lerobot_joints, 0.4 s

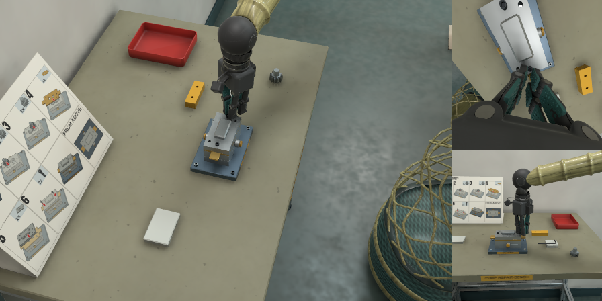R joints 120 16 58 83 122 74 24, 821 20 98, 1 -1 -100, 50 -87 1, 9. Torso joints 506. Camera 930 1039 1132, -5 -65 -76, -100 8 0
{"j1.pos": 120.0, "j2.pos": 16.3, "j3.pos": 58.4, "j4.pos": 83.0, "j5.pos": 121.9, "j6.pos": 74.3, "j7.pos": 24.0, "grip.pos": 8, "t1.pos": 505.9}

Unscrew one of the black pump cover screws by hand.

{"j1.pos": 115.4, "j2.pos": 18.8, "j3.pos": 65.0, "j4.pos": 81.3, "j5.pos": 116.2, "j6.pos": 78.6, "j7.pos": -22.9, "grip.pos": 0, "t1.pos": 506.0}
